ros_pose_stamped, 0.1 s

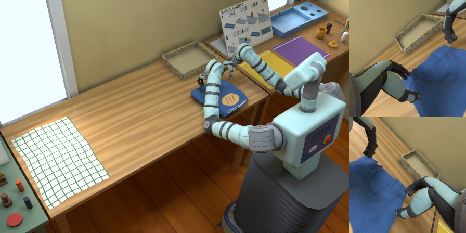R 622 -88 117, -18 10 -98, 98 10 -17, 46, tips 12 10 105, 18 68 105, 3 69 106. L 612 67 116, -16 -15 -97, -98 -10 18, 46, tips 13 -10 105, 17 -68 106, 3 -69 106. Base. Camera -445 1174 1491, 52 -44 -73, -60 -80 6
right_pose: {position: {x: 0.6216, y: -0.0876, z: 0.1173}, orientation: {x: -0.670, y: -0.735, z: 0.023, w: 0.102}}
right_gripper: {position: 0.0458}
right_thumb: {thumb_x: 0.0123, thumb_y: 0.0101, thumb_z: 0.1050}
right_index: {index_x: 0.0179, index_y: 0.0683, index_z: 0.1053}
right_middle: {middle_x: 0.0033, middle_y: 0.0686, middle_z: 0.1058}
left_pose: {position: {x: 0.6120, y: 0.0674, z: 0.1163}, orientation: {x: 0.741, y: -0.662, z: -0.009, w: 0.112}}
left_gripper: {position: 0.0455}
left_thumb: {thumb_x: 0.0128, thumb_y: -0.0103, thumb_z: 0.1046}
left_index: {index_x: 0.0174, index_y: -0.0682, index_z: 0.1056}
left_middle: {middle_x: 0.0034, middle_y: -0.0686, middle_z: 0.1056}
base: {forward: 0.0000, left: 0.0000, turn_left: 0.000}

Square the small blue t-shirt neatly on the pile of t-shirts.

right_pose: {position: {x: 0.6219, y: -0.0869, z: 0.1154}, orientation: {x: -0.669, y: -0.735, z: 0.023, w: 0.102}}
right_gripper: {position: 0.0405}
right_thumb: {thumb_x: 0.0123, thumb_y: 0.0131, thumb_z: 0.1040}
right_index: {index_x: 0.0179, index_y: 0.0633, index_z: 0.1054}
right_middle: {middle_x: 0.0033, middle_y: 0.0626, middle_z: 0.1048}
left_pose: {position: {x: 0.6126, y: 0.0671, z: 0.1145}, orientation: {x: 0.744, y: -0.659, z: -0.006, w: 0.109}}
left_gripper: {position: 0.0393}
left_thumb: {thumb_x: 0.0128, thumb_y: -0.0153, thumb_z: 0.1046}
left_index: {index_x: 0.0174, index_y: -0.0632, index_z: 0.1056}
left_middle: {middle_x: 0.0034, middle_y: -0.0636, middle_z: 0.1056}
base: {forward: 0.0001, left: -0.0001, turn_left: 0.000}
